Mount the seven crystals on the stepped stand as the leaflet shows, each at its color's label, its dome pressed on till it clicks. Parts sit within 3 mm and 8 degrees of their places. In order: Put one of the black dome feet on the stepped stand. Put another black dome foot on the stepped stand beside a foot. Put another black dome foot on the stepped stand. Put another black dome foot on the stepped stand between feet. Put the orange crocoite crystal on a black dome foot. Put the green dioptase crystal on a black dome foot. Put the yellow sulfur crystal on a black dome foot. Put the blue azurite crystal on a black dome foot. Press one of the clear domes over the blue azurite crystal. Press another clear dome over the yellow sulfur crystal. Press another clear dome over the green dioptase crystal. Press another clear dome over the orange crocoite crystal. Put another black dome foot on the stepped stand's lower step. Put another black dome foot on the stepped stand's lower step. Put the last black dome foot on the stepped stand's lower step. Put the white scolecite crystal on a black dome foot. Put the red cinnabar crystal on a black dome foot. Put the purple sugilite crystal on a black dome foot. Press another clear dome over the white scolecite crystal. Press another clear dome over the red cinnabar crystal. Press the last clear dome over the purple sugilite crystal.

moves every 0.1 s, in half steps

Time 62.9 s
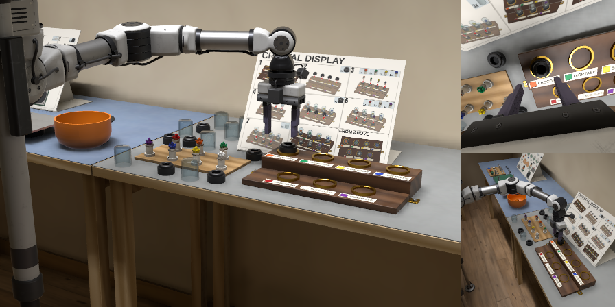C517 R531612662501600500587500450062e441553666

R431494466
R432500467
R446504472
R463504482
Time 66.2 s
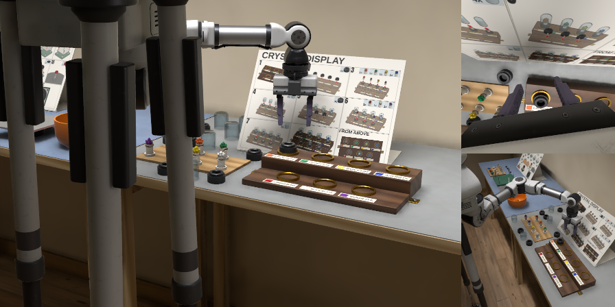C517 R543612683500600500599500484062e454552670

B503485510
B502490507
B501494504
hold
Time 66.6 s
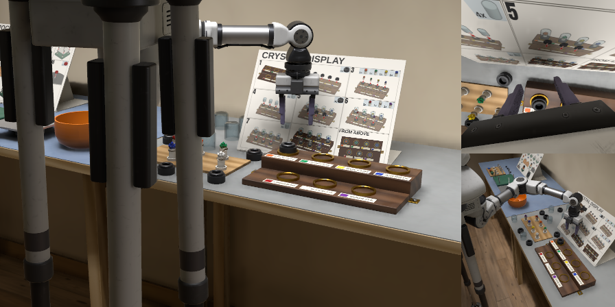C517 R545612685500600500599500487062e456552670

hold
hold
hold
hold
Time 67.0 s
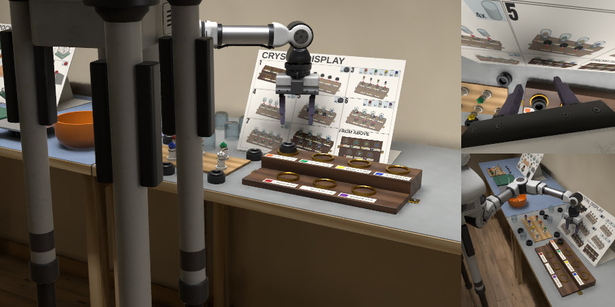C517 R545612685500600500599500487062e456552670

R482502507500496500503
R462502517500492500500
R437504530500488500500
R422504537500484500500
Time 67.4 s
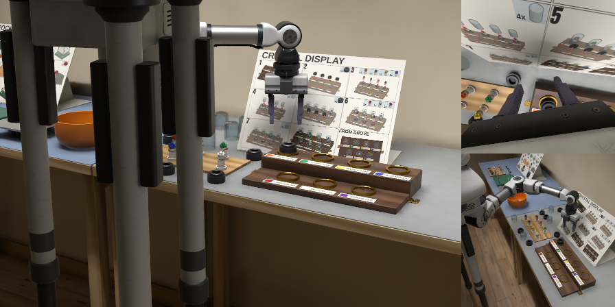C517 R535612690500600500600500493064e449552670

R414506538500484500503
R413506540500484500500
R413506540499484502500
R413506540499484502500
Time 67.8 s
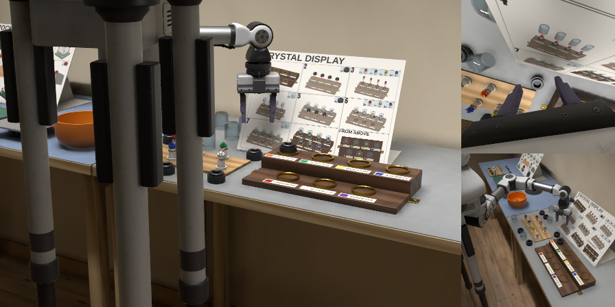C517 R517613698500600500600500505065e434552668

R414506538500484500500
R414506538500484500500
R414506538500484500500
R413506540500484500500
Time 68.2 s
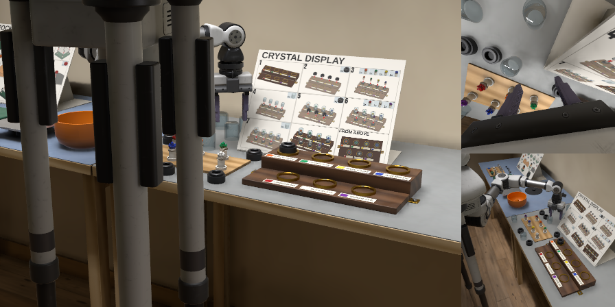C517 R499615706501600500599499517065e421553664

R414506541502484501500
R414506541500484503500
R416506539499484502500
R417510538500484500500
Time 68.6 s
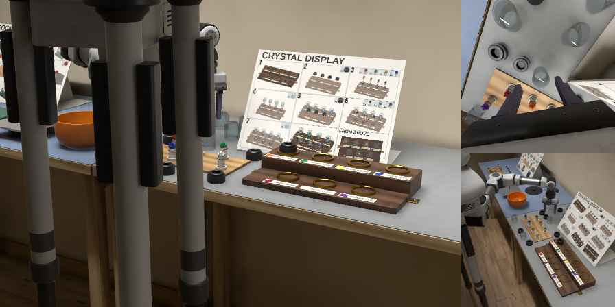C517 R481616714500600500596500528065e411553659

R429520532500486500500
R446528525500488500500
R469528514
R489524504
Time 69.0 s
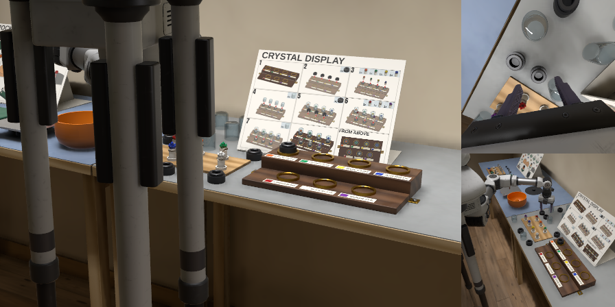C517 R471621719500600500594500535065e406556657

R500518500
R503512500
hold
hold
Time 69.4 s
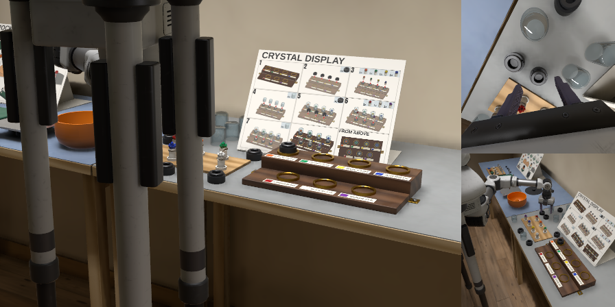C517 R472624719500600500594500535065e406557657

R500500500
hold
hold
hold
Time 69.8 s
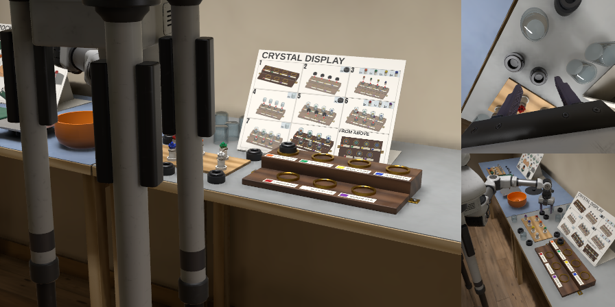C517 R472624719500600500594500534065e406557657

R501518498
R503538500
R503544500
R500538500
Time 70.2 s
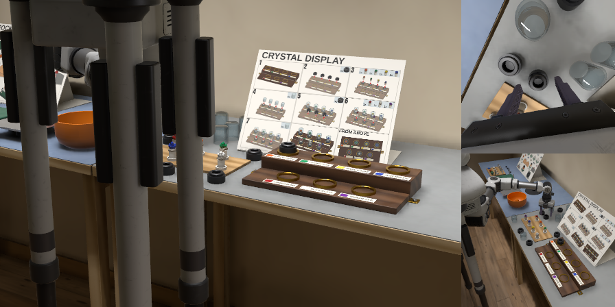C517 R472631718500600500594500534065e407560657

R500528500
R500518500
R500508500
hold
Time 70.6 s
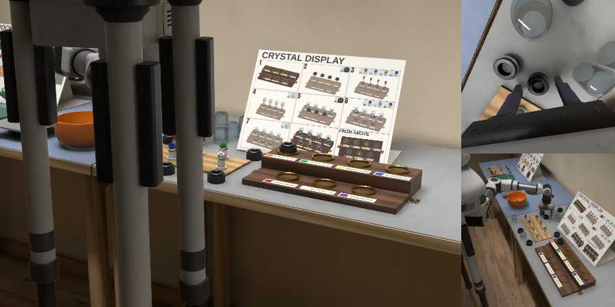C517 R472634718500600500594500534065e407562657

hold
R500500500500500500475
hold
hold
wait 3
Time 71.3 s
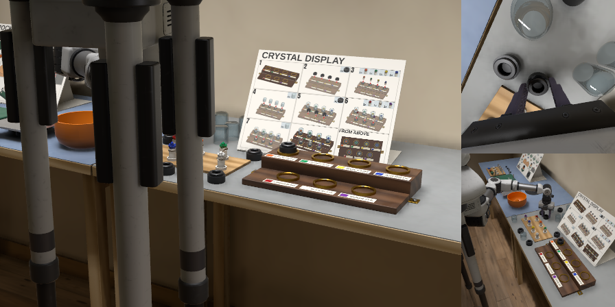C517 R472634718500600500594500534044e407562657

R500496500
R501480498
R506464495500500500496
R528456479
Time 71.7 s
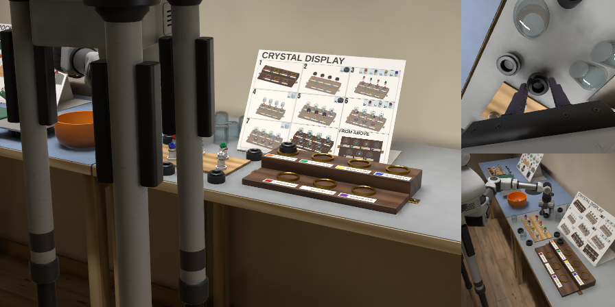C517 R473629718500600500594500535043e407560657

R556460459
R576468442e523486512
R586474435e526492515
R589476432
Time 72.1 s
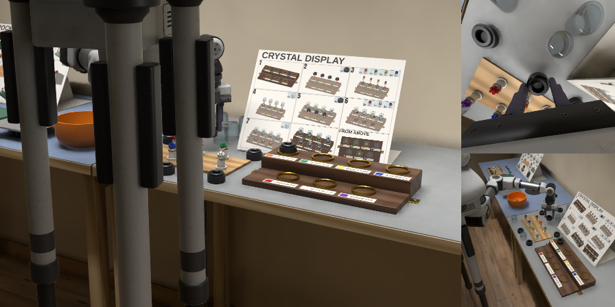C517 R487623707500600500594500535043e411557659

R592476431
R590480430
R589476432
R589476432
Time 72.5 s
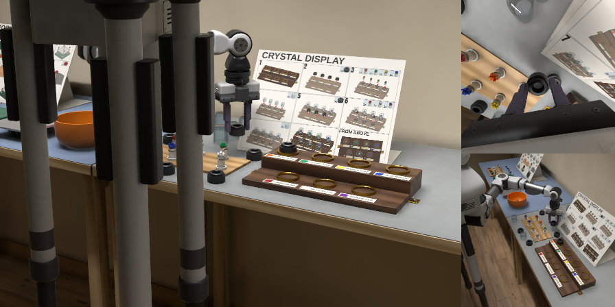C517 R508617691500600500594500535043e420554664

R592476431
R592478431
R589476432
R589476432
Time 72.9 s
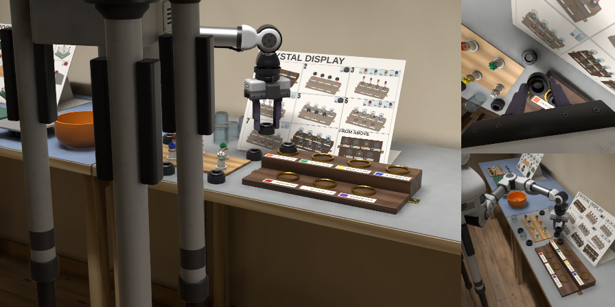C517 R527612677500600500594500535043e435550668

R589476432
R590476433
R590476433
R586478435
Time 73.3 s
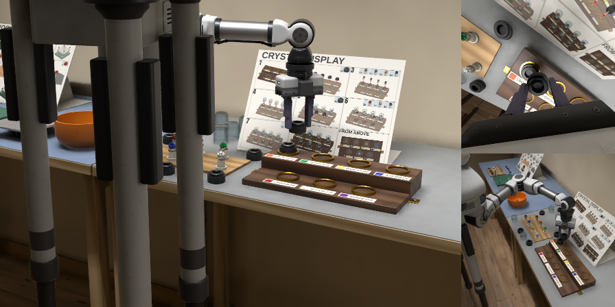C517 R546607662500600500594500535043e454547669

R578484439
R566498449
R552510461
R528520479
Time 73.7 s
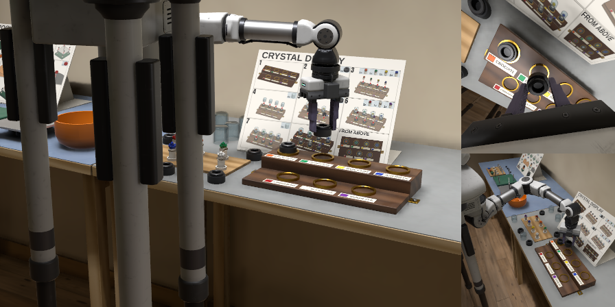C517 R558607653499600500594500535043e469546668

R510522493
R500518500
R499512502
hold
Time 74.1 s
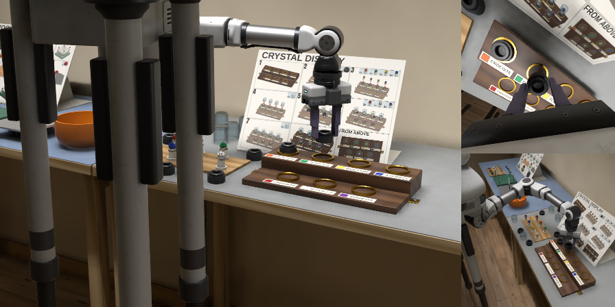C517 R559611652500600500594500535043e470548668

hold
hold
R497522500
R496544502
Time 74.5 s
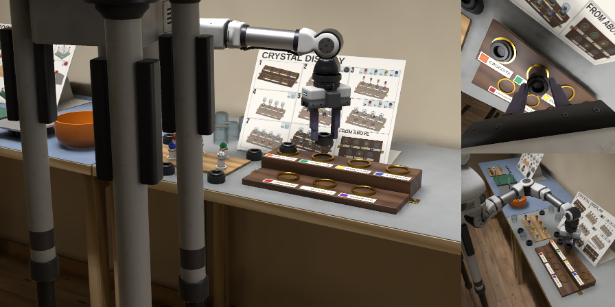C517 R559612653500600500594500535043e470549668

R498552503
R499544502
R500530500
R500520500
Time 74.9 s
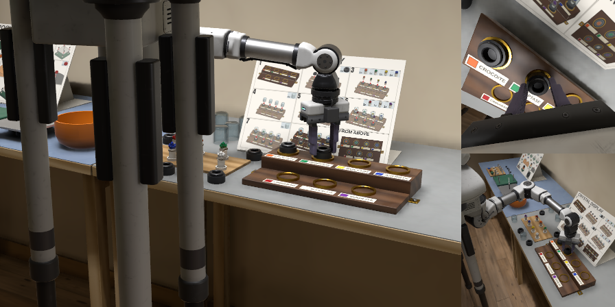C517 R558622653500600500594500535043e470553669

hold
hold
R500506500500500500521
hold
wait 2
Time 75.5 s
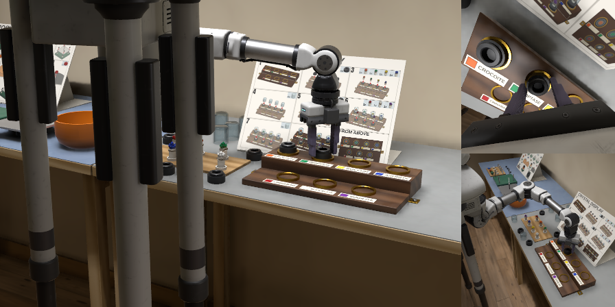C517 R558623653500600500594500535055e470554669

hold
hold
R500494500
R500480500
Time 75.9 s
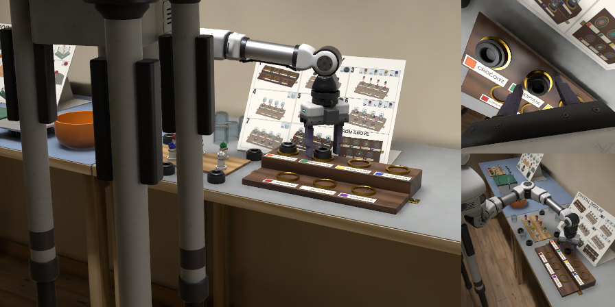C517 R558622653500600500594500535064e470554669

R498462503
R480448517e473484502
R458446539e452482504
R438464559
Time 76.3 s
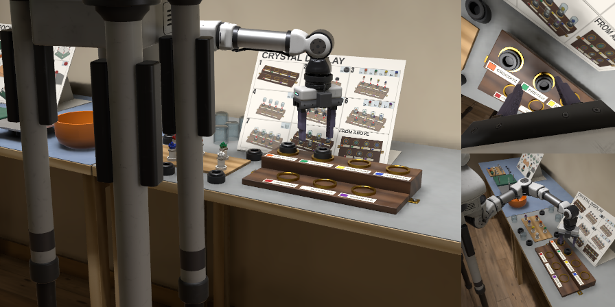C517 R553612658500600500594500535064e465550669

R427484568
R422498571
R420502573
R420506573
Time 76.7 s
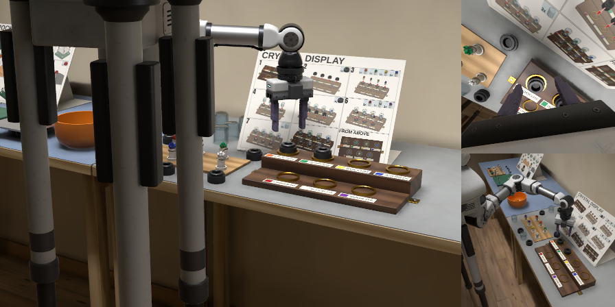C517 R538612671500600500594500534064e448550669

R419506572
R418506569
R418506569
R417506568
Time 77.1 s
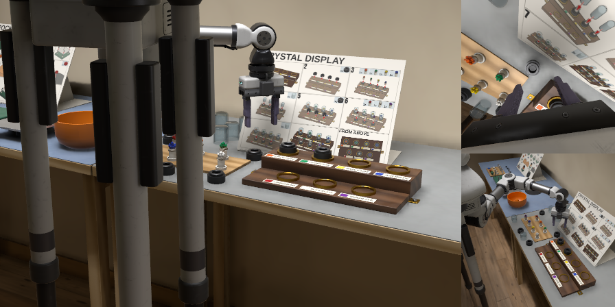C517 R519613688500600500594500535064e433551667

R415506564
R413506562
R412506561
R411506558
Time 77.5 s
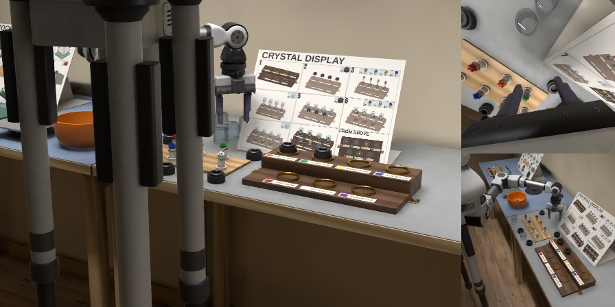C517 R503614699500600500594500534064e420552663

R410504557
R409504554
R408504553
R406506552
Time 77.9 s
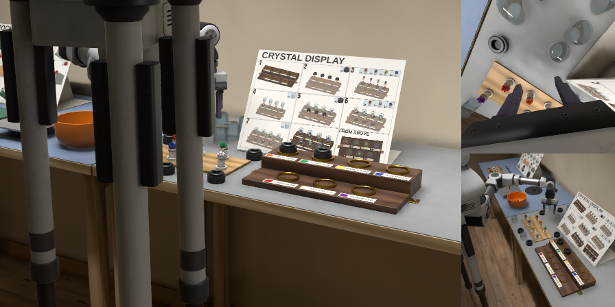C517 R481615712500600500594500534064e410553659

R406506552
R409508552
R414510548
R428518539
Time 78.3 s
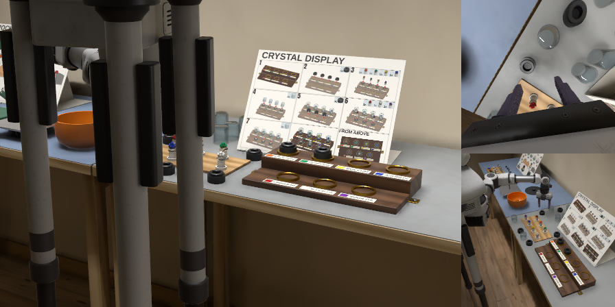C517 R463617723500600499594500534064e404554655

R446526529
R471528516
R491526506
R502518501
